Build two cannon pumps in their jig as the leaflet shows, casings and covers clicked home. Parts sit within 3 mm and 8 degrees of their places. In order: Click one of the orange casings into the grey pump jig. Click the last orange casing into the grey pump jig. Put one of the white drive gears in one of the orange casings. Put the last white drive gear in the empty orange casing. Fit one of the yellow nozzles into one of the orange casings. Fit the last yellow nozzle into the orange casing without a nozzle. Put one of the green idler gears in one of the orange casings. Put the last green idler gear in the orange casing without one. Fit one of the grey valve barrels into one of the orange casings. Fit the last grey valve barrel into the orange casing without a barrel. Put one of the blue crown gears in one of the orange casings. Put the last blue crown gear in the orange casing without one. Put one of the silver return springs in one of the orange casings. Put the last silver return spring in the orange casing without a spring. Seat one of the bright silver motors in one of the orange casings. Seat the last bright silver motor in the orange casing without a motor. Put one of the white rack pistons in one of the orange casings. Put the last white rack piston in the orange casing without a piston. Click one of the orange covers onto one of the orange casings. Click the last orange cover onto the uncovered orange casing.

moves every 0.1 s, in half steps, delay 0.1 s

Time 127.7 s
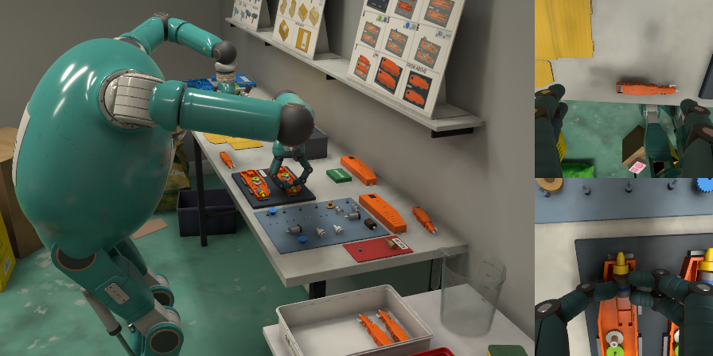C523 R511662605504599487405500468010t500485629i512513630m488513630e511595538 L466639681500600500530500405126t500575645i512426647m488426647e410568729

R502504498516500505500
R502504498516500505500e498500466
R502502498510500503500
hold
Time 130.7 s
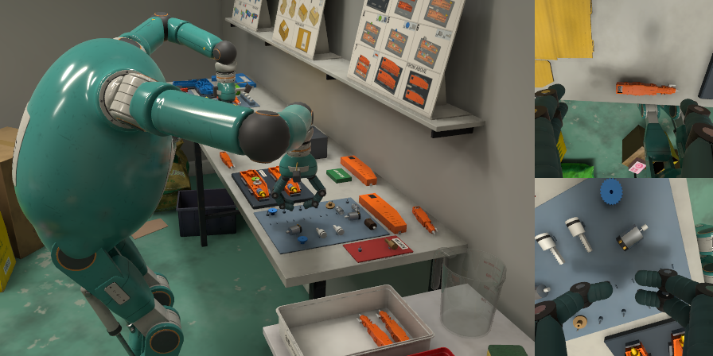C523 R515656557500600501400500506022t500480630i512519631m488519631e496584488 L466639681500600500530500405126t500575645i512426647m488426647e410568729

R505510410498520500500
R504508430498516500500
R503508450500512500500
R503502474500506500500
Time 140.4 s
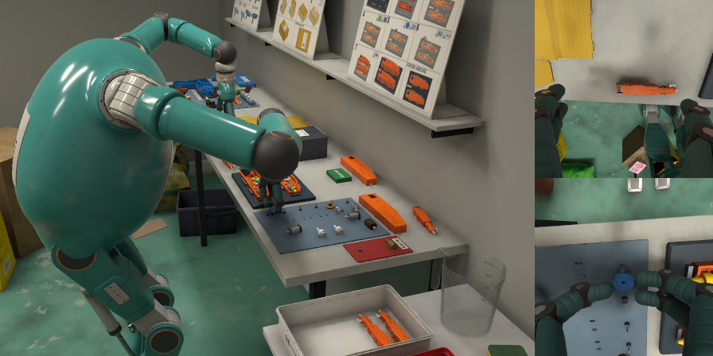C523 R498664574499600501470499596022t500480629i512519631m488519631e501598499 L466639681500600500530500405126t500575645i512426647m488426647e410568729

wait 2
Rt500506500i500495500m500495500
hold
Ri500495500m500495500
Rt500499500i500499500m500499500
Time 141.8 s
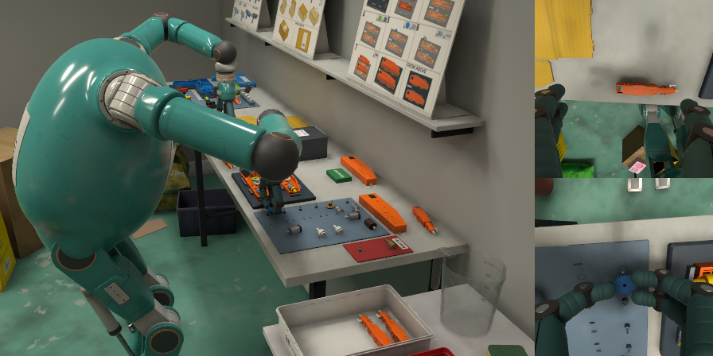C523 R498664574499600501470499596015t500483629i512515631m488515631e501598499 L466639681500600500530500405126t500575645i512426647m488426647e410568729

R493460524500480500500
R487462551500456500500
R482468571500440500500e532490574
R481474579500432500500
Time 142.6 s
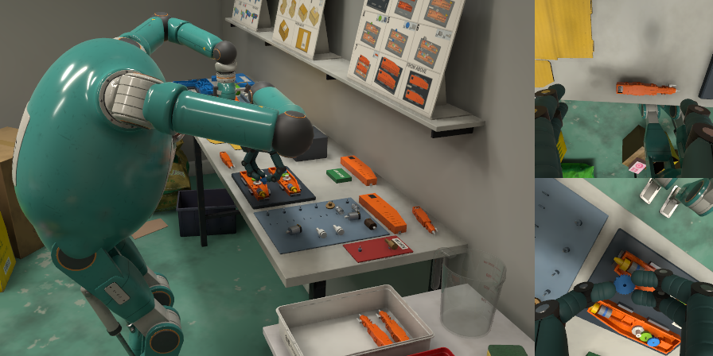C523 R493652597499600500416499553015t500483629i512515631m488515631e510594524 L466639681500600500530500405126t500575645i512426647m488426647e410568729

R481504583500428500500
R481510581500428500500
R480512575500434500500
R482516565500442500500
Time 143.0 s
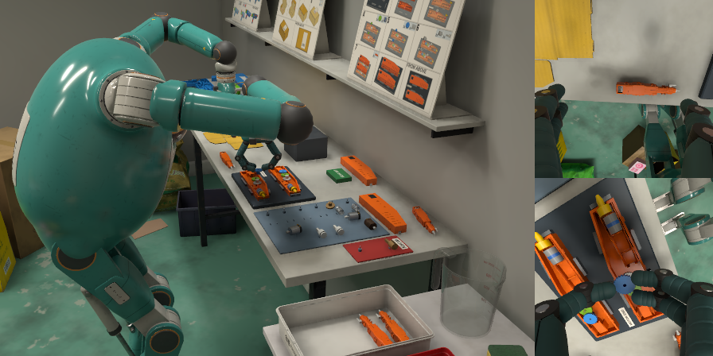C523 R488653615499600500400499502015t500483629i512515631m488515631e511595543 L466639681500600500530500405126t500575645i512426647m488426647e410568729

R489518549500458500500
R494522526500476500500
R499518510502490500500
R500510502
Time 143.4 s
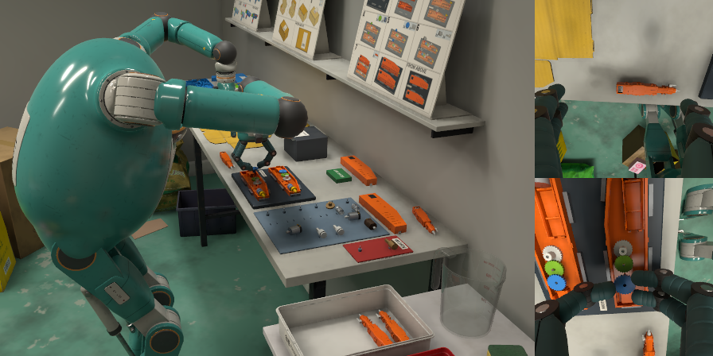C523 R485657626499600499405499470015t500483629i512515631m488515631e508596555 L466639681500600500530500405126t500575645i512426647m488426647e410568729

hold
R500500500
hold
hold
R498502500502500502500
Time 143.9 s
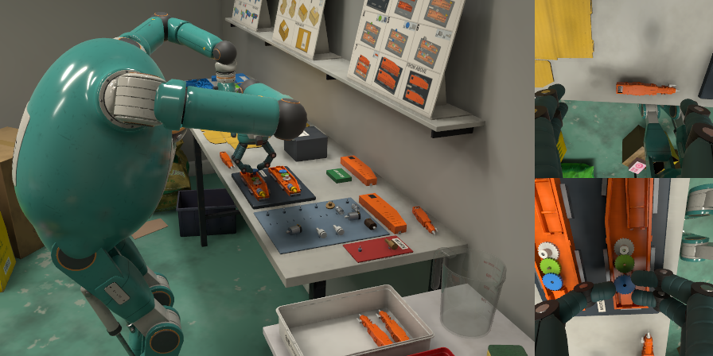C523 R485658626499600500405499469015t500483629i512515631m488515631e508597555 L466639681500600500530500405126t500575645i512426647m488426647e410568729

R498502500504500502500
R500502500
R500504500
R500508500
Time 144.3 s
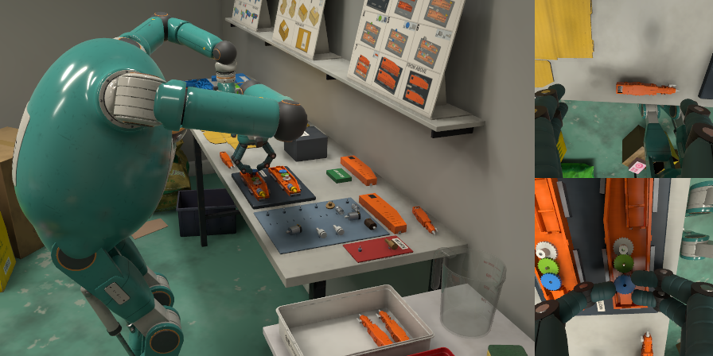C523 R485658626499600502405499469015t500483629i512515631m488515631e508597554 L466639681500600500530500405126t500575645i512426647m488426647e410568729

R500508500
R500510500
R500512500
R500512500
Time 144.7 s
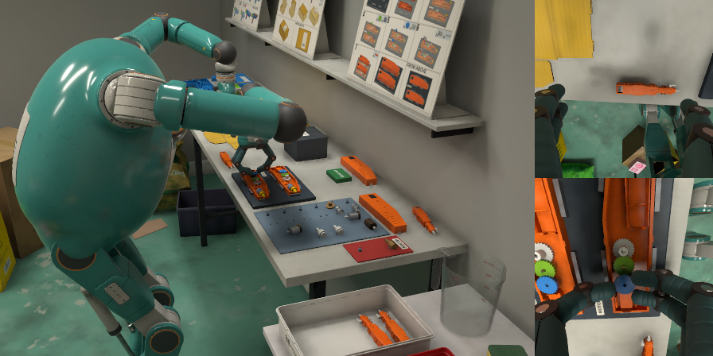C523 R485661626499600502405499469015t500483629i512515631m488515631e508598554 L466639681500600500530500405126t500575645i512426647m488426647e410568729

R500508502
hold
R500500500
hold
hold
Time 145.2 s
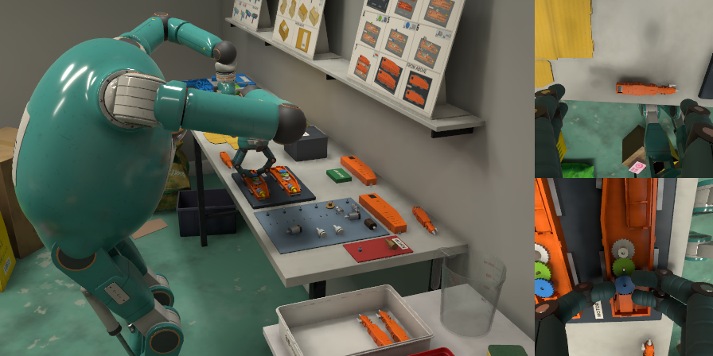C523 R485662627499600502405499469015t500483629i512515631m488515631e508599554 L466639681500600500530500405126t500575645i512426647m488426647e410568729

Rt500502499i500499499m500499499
Rt500501500i500499500m500499500
Rt500498500i500502500m500502500
Rt500497500i500503500m500503500
Rt500497500i500504500m500504500
hold
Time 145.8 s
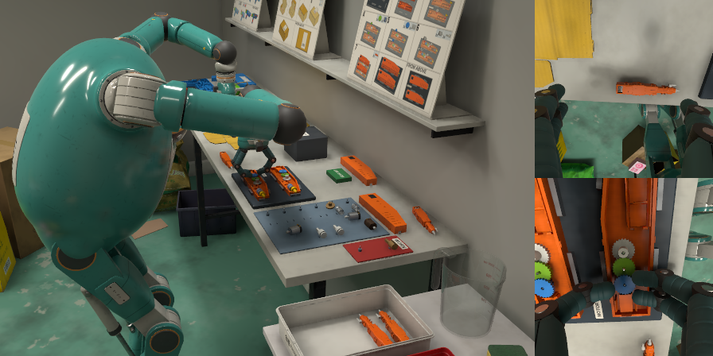C523 R485662626499600502405499469018t500482629i512517631m488516631e508599554 L466639681500600500530500405126t500575645i512426647m488426647e410568729

Ri500501500
hold
R500498500
R500494500
R500486500
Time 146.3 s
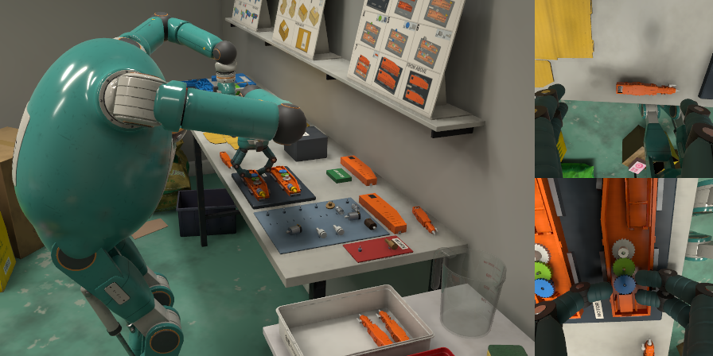C523 R485662626499600502405499469022t500480629i512519631m488519631e508599554 L466639681500600500530500405126t500575645i512426647m488426647e410568729

R498478500
R498480500
hold
hold
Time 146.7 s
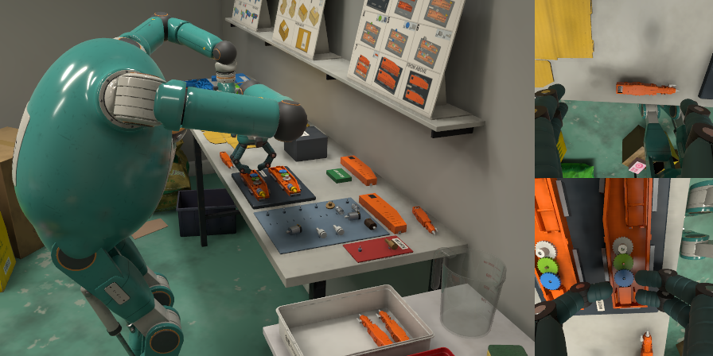C523 R485658626499600502405499469022t500480629i512519631m488519631e508597554 L466639681500600500530500405126t500575645i512426647m488426647e410568729

hold
R515496487t500502499i500499499m500498499
R530492472t500504498i500497498m500497498
R550490455t500502499i500499499m500499499
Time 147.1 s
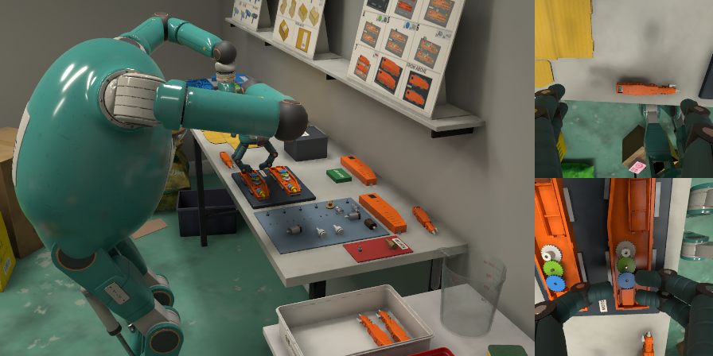C523 R487657625499600502405499469021t500481629i512519630m488518631e509597553 L466639681500600500530500405126t500575645i512426647m488426647e410568729

R565492440500500498500t500503499i500497499m500497499
R582494425t500505498i500496499m500496499e509476415
R593496415500502496500t500505498i500496499m500496499
R599500408t500498502i500501501m500501501
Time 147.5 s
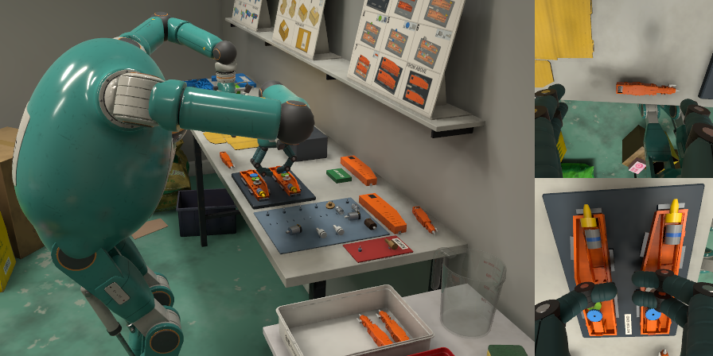C523 R503656611500600502405501469012t500485627i512515629m488515629e511593538 L466639681500600500530500405126t500575645i512426647m488426647e410568729

R599504408500500498500
R599502408500500496500
R597504410500502496500t500498501
R589508417498502496500i500501501
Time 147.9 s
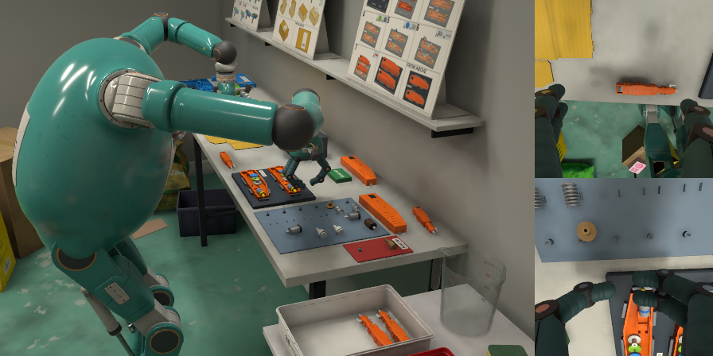C523 R524656591503600502405503470016t500483629i512516630m488516630e509590518 L466639681500600500530500405126t500575645i512426647m488426647e410568729

R578512427
R561514444500500496500
R542514462
R523508481
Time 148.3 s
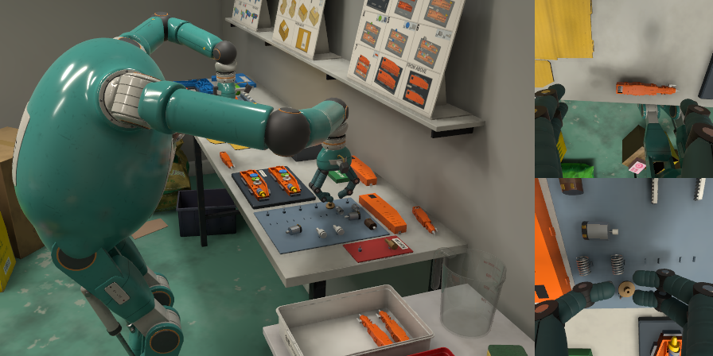C523 R540659576505600502405505470017t500482630i512517631m488516630e507589509 L466639681500600500530500405126t500575645i512426647m488426647e410568729

hold
hold
hold
hold
R500514500
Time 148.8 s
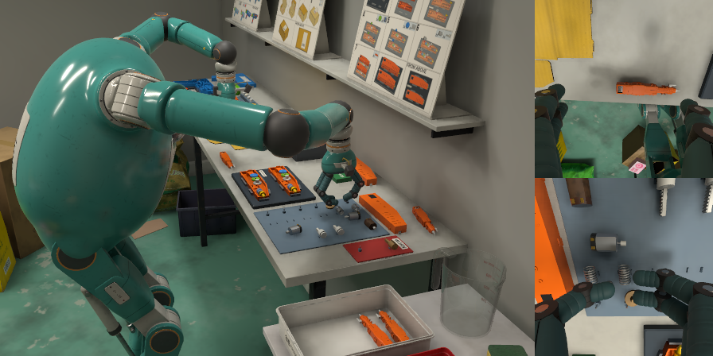C523 R542660575505600502405505470017t500482630i512517631m488516630e506589508 L466639681500600500530500405126t500575645i512426647m488426647e410568729

R500528500502498500500
R500532498e500508500
R500524500
R502514500
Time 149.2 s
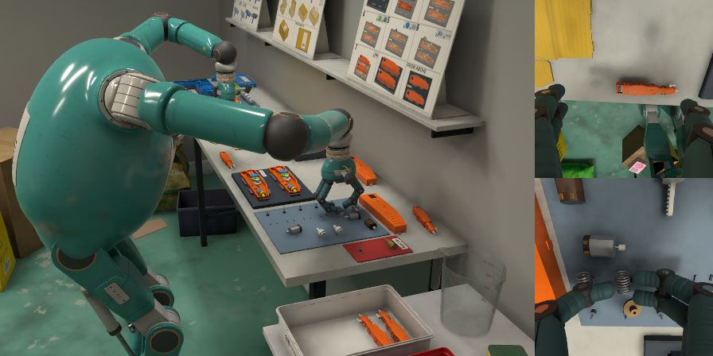C523 R542665575505600502405505469017t500482630i512517631m488516630e506591508 L466639681500600500530500405126t500575645i512426647m488426647e410568729

hold
R500500500
hold
Rt500505500i500496500m500496501
Ri500495500
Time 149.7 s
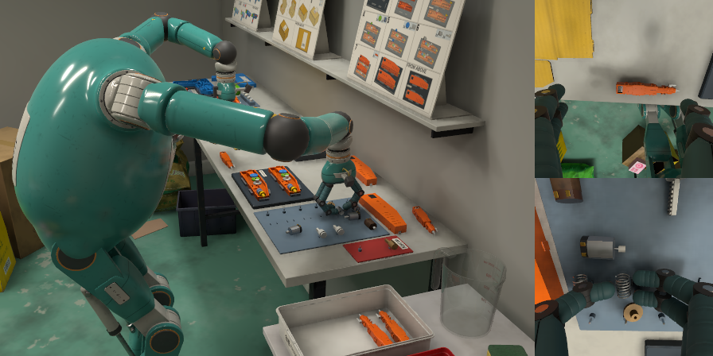C523 R542666575505600502405506469017t500482630i512517631m488516630e506591508 L466639681500600500530500405126t500575645i512426647m488426647e410568729

R500500502t500505500i500495500m500495500
Rt500499500i500495500
Rt500500499i500499499m500498499
Rt500503497i500498498m500498498
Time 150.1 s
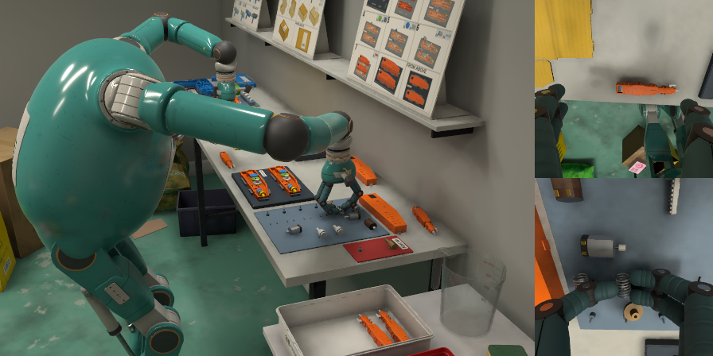C523 R542666575505600502405506469011t500485630i512513631m488513631e506591508 L466639681500600500530500405126t500575645i512426647m488426647e410568729

Ri500499498
Rt500504498i500498499m500498499
hold
R500494500
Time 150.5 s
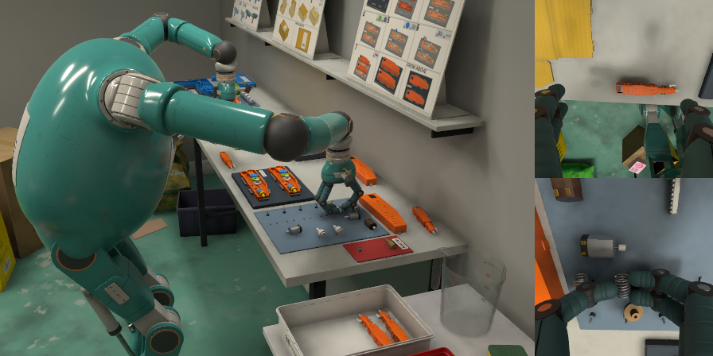C523 R542666575505600502405506469010t500485629i512513630m488513630e506591508 L466639681500600500530500405126t500575645i512426647m488426647e410568729

R500486500m500497499
R498474500
R490464503
R467460514498498500500
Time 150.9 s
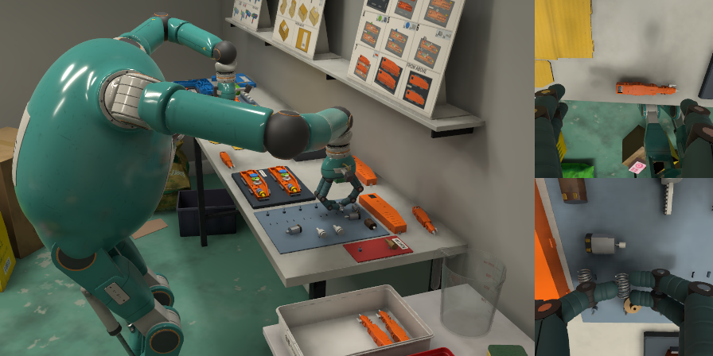C523 R541662575505600502405506470010t500485629i512513630m488513631e506590508 L466639681500600500530500405126t500575645i512426647m488426647e410568729

R441462527496498500500
R424470540494500500500
R415478551494500500500
R413486555494500500500
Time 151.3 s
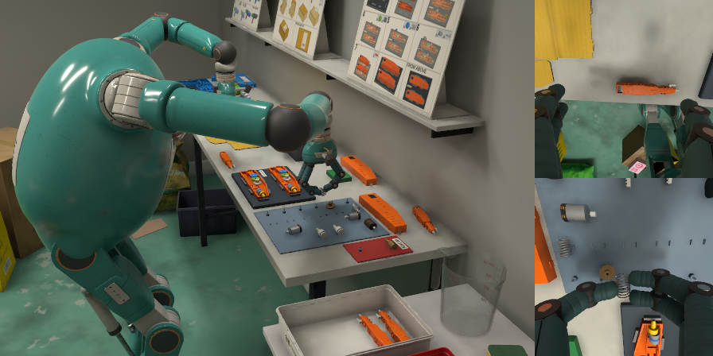C523 R528655582505600499405505469010t500485629i512513630m488513631e507587509 L466639681500600500530500405126t500575645i512426647m488426647e410568729

R413490557494500502500
R411494557494500502500
R411496557494500500500e512504571
R413504555494500500500
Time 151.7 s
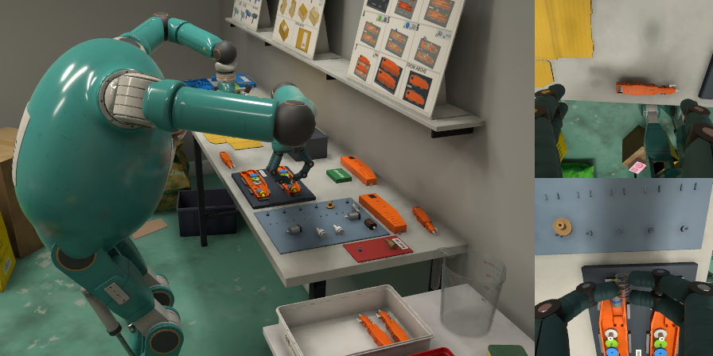C523 R509653594505600495405503468010t500485629i512513630m488513631e510588520 L466639681500600500530500405126t500575645i512426647m488426647e410568729

R415510551494500502500
R426522538494500502500
R443528525494502502500
R465530512
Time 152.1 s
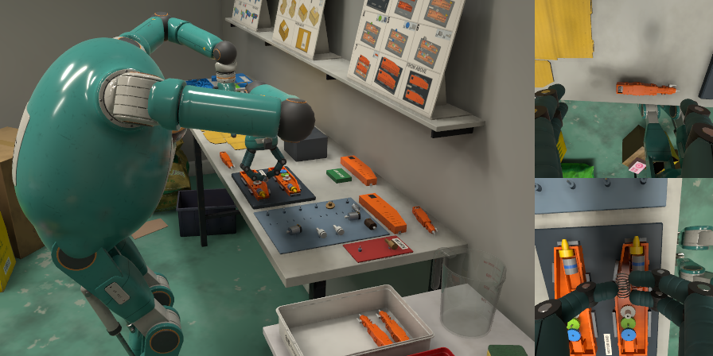C523 R491656603505599490405501468010t500485629i512513630m488513631e511591536 L466639681500600500530500405126t500575645i512426647m488426647e410568729

R484528505
R496518500
hold
hold
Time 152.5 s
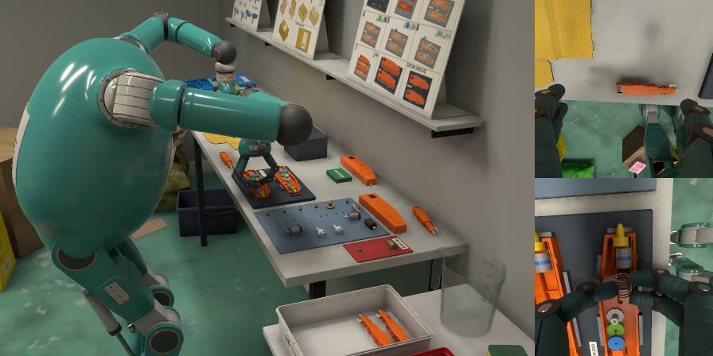C523 R488660604504599489405500469010t500485629i512513630m488513631e510595540 L466639681500600500530500405126t500575645i512426647m488426647e410568729

hold
R498500498498498500500
hold
R500502496
R502504494
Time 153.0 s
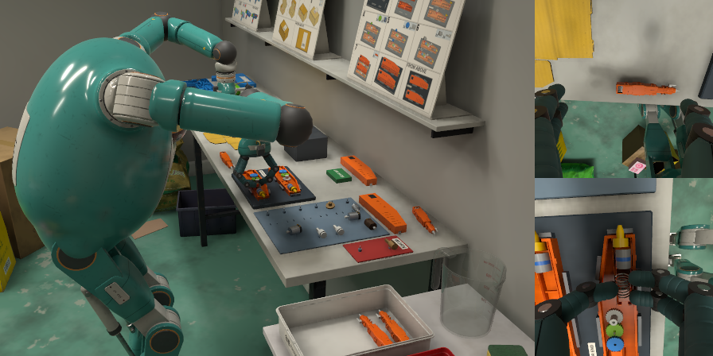C523 R488660604504599489405500468010t500485629i512513630m488513631e510595540 L466639681500600500530500405126t500575645i512426647m488426647e410568729

R502506494
R500506498
R500504502
R498502504502500500500
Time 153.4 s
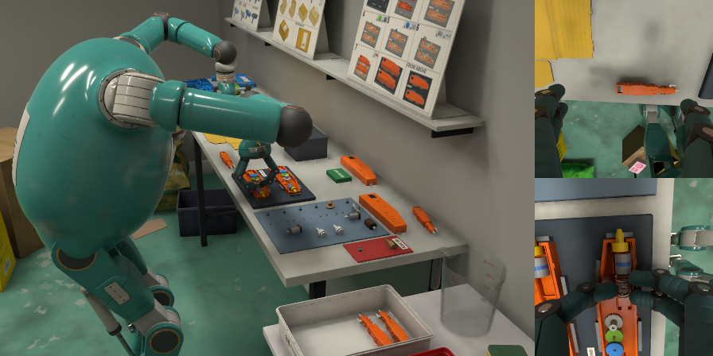C523 R488661603504599489405500468010t500485629i512513630m488513631e510596539 L466639681500600500530500405126t500575645i512426647m488426647e410568729

R498502502506498502500
R500502500512500503500
R502502498514500505500
R502504496514500505500
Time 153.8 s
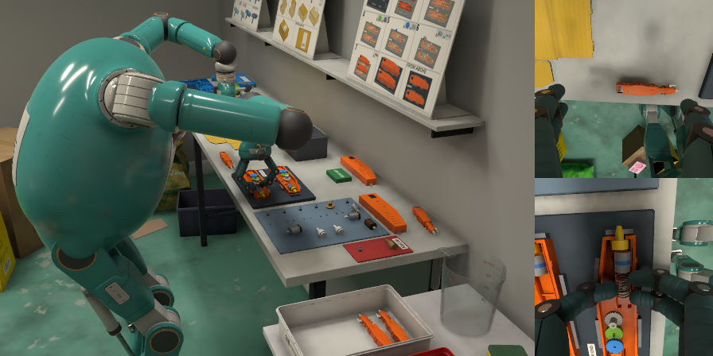C523 R488662604502600495405500468010t500485629i512513630m488513631e510597537 L466639681500600500530500405126t500575645i512426647m488426647e410568729

R502502498510500503500
hold
hold
Rm500498499
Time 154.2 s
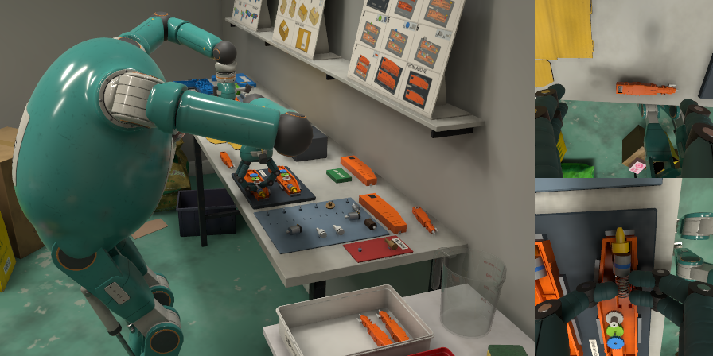C523 R488662603500600501405500468010t500485629i512513630m488513631e510598531 L466639681500600500530500405126t500575645i512426647m488426647e410568729

Rt500501500i500499500m500499500
Rt500499500i500501500m500501500
Rt500498500i500502500m500502500
Rt500496500i500504500m500504500
Rt500497500
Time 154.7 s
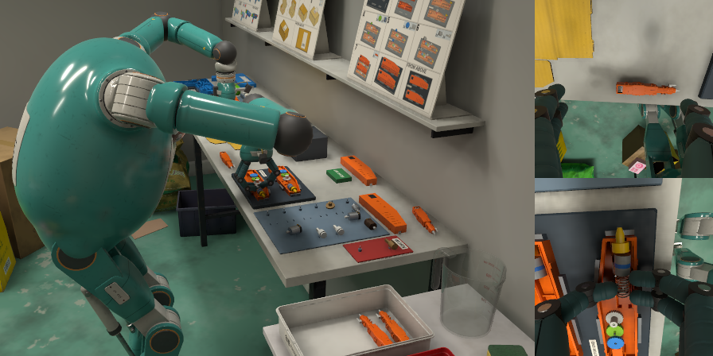C523 R488662603500600501405500468012t500484630i512514631m488513631e510598531 L466639681500600500530500405126t500575645i512426647m488426647e410568729

hold
hold
hold
R500494500
R500488500
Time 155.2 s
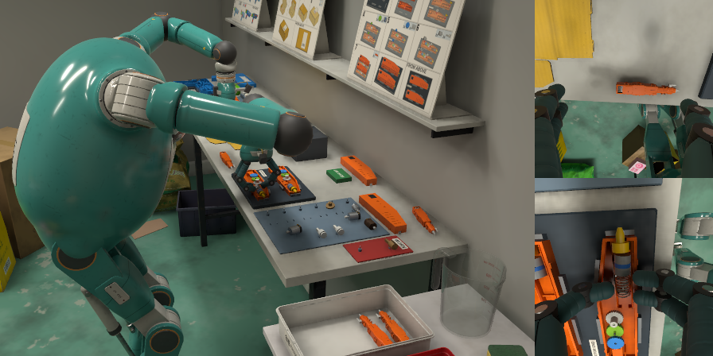C523 R488662603500600501405500468018t500482630i512517631m488517631e510598531 L466639681500600500530500405126t500575645i512426647m488426647e410568729

R510476495500500498500
R523468489
R553472477502500496500
R582482467504500494500
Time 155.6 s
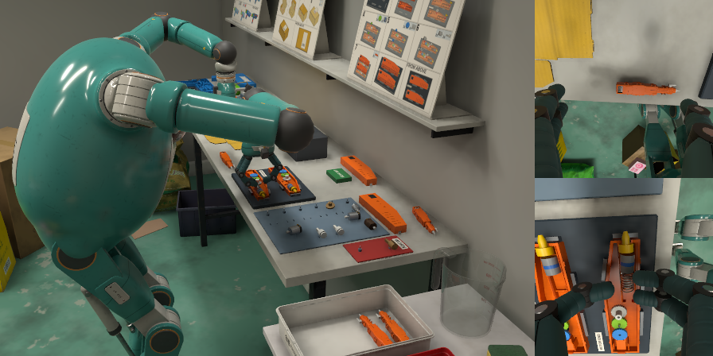C523 R490657602501600501405501468018t500482630i512517631m488517631e510594530 L466639681500600500530500405126t500575645i512426647m488426647e410568729

R604492460504502492500
R612500458501502490500
R616504455501502490500
R616506455503500490500
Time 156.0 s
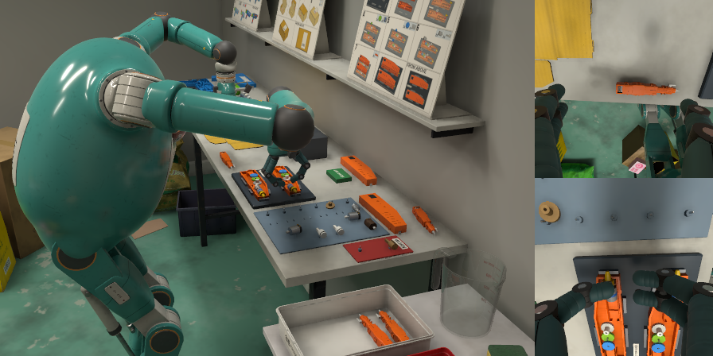C523 R512655594507600503405507469018t500482630i512517631m488517631e509590518 L466639681500600500530500405126t500575645i512426647m488426647e410568729

R614506453503500490500
R612506456503502490500
R600508460503502490500
R584510465501502490500e497494490
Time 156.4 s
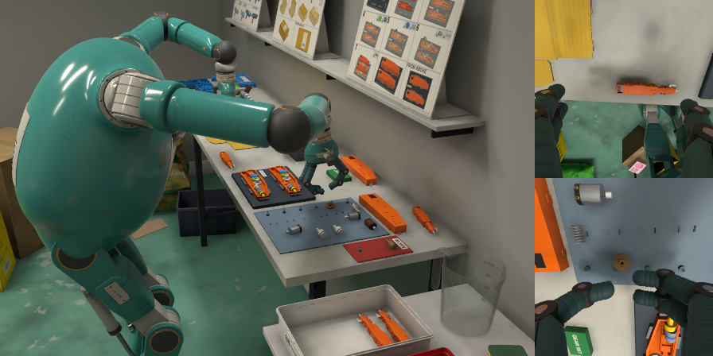C523 R537657585513599505406514470018t500482630i512517631m488517631e507588511 L466639681500600500530500405126t500575645i512426647m488426647e410568729

R565512472502502492500
R545512481502502492500
R524508491
hold
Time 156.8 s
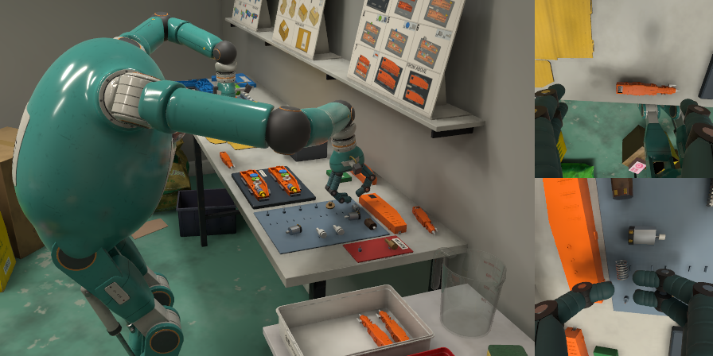C523 R552659579519598506406520471018t500482630i512517631m488517631e507588509 L466639681500600500530500405126t500575645i512426647m488426647e410568729

R500500500
hold
R500504500
R500516500500498500500
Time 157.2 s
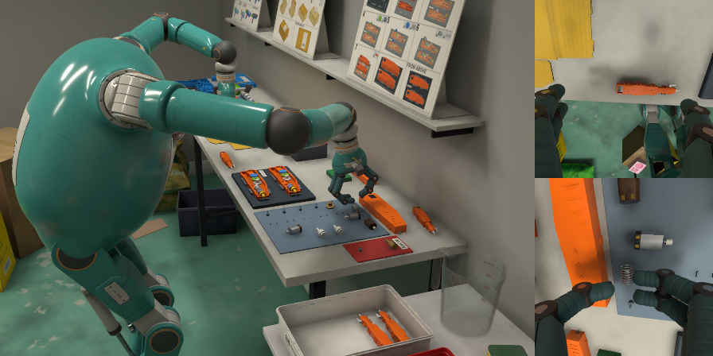C523 R553660578520598506407521471018t500482630i512517631m488517631e507588509 L466639681500600500530500405126t500575645i512426647m488426647e410568729

R500528500502496500500
R502530500
R502526500500498500500
R500516500
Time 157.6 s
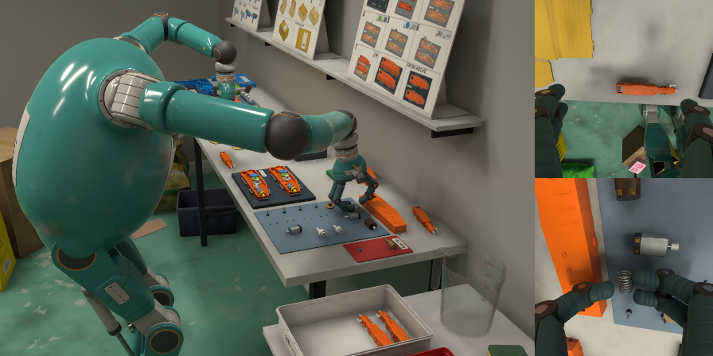C523 R553665578520598507407521470018t500482630i512517631m488517631e507591509 L466639681500600500530500405126t500575645i512426647m488426647e410568729

hold
hold
Rt500505500i500496500m500495500
Rt500506500i500495500
Ri500495500m500495500
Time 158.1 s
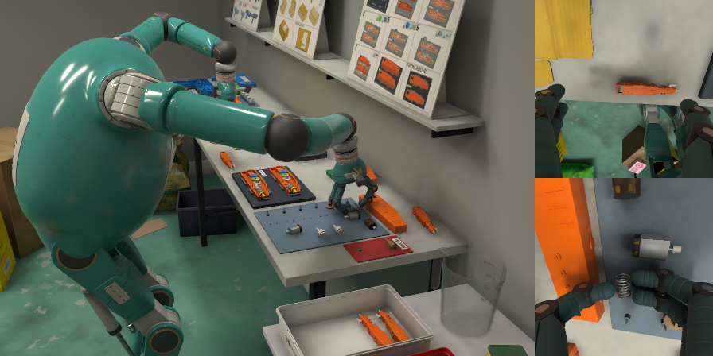C523 R553667578520598507407521469014t500484630i512515631m488515631e506592510 L466639681500600500530500405126t500575645i512426647m488426647e410568729

Rt500499500i500498500m500499500
Rt500501499i500499499m500498499
Rt500503497i500498498m500497498
hold
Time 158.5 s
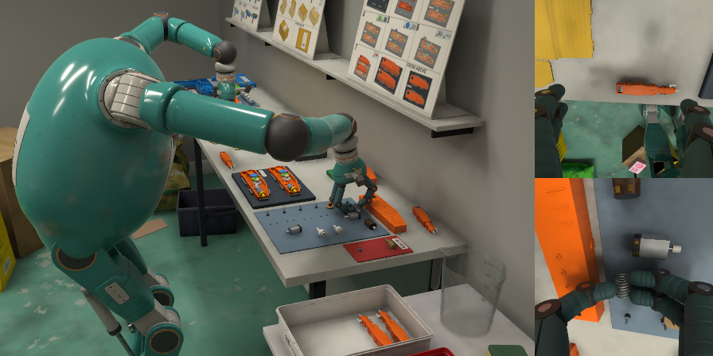C523 R553666578520598507407521469011t500485630i512513631m488513631e506592510 L466639681500600500530500405126t500575645i512426647m488426647e410568729

Ri500497499
hold
R500494500
R498486500i500498499
